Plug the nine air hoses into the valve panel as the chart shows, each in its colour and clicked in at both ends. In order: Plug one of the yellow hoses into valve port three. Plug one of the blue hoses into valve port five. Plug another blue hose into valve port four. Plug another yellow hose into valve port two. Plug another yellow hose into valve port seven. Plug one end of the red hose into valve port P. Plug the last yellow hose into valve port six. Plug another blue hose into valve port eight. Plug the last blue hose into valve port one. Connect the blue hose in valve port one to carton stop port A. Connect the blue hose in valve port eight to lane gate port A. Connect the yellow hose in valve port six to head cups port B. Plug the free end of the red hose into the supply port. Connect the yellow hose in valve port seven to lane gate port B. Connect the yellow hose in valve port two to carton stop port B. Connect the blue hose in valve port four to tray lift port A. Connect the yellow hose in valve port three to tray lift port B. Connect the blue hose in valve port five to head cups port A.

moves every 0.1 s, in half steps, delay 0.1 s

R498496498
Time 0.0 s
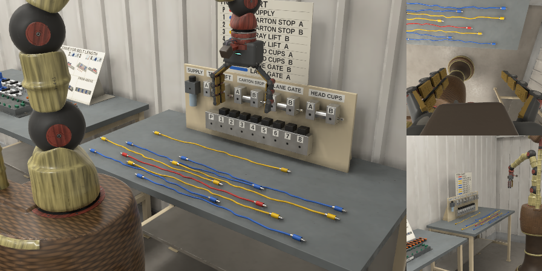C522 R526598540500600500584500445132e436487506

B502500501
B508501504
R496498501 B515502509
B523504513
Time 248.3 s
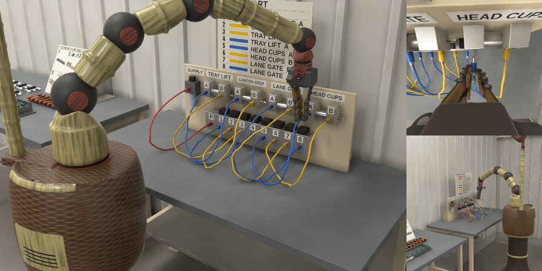C522 R587642642506600508579500439013e493536596

hold
hold
hold
R505494505502500500500
R512494514
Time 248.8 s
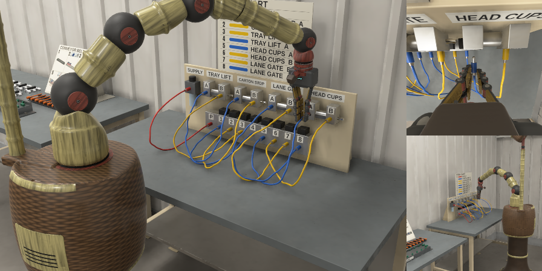C522 R588642642506600508579500439013e493536596

R515494518
R513496516502500498500
R508494513
R508492513
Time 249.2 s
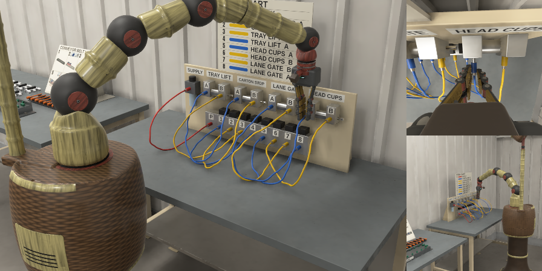C522 R591642645506599508579501439013e495540597

R513490516
R515490518
R515488516
R515490518
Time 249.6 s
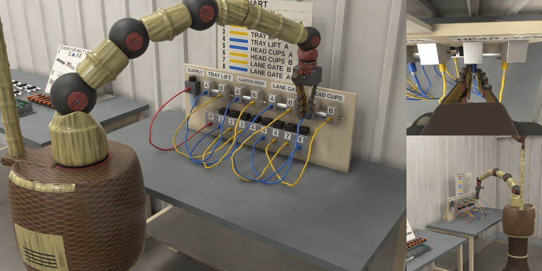C522 R592642647505600508579501439013e497543599

R515490516
hold
R504492501
R497494496
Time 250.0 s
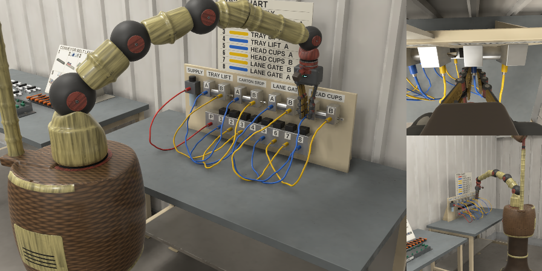C522 R593642648504600507579501439013e498546600

R497494494
hold
hold
R497492496500500500511
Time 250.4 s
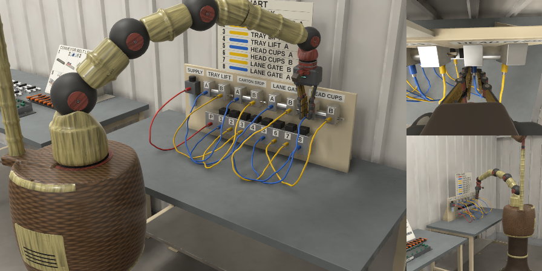C522 R593642648506599509579501439013e497543599

hold
hold
hold
hold
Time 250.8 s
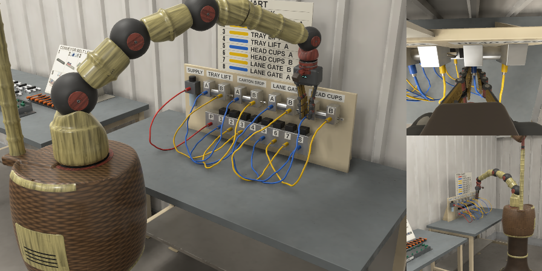C522 R593642648505599508579501439013e497543599

hold
hold
hold
R491490493
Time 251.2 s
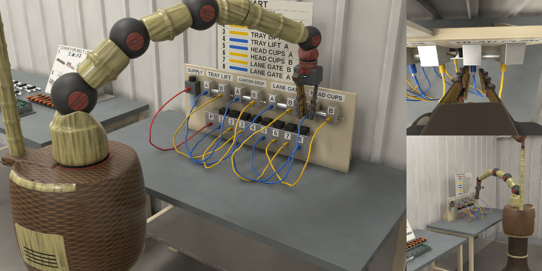C522 R593641647506599509579501439024e497543598

R483474482
R467452469502500498500
R443436460504500497500
R420430468507500495500
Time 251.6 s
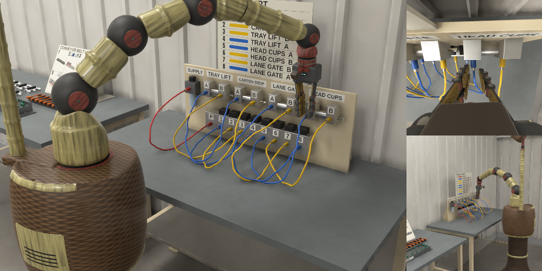C522 R590638645506599509579500439024e494537596

R405432491511500492500
R401438514513500490500
R402442532513500490500
R405442537513502492500
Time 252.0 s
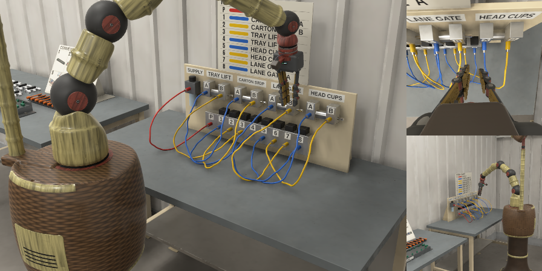C522 R576626641511598515579500439024e476516590

R405440539513502492500
R405440537513500492500
R403438540515500490500
R405440541515500490500
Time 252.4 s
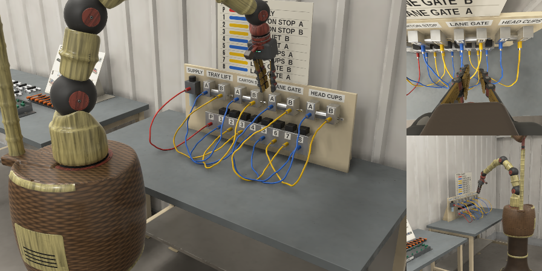C522 R555614650520595524578500438024e458503586

R406438543515500490500
R409444541513500492500
R417446538511500494500
R432456531510500496500
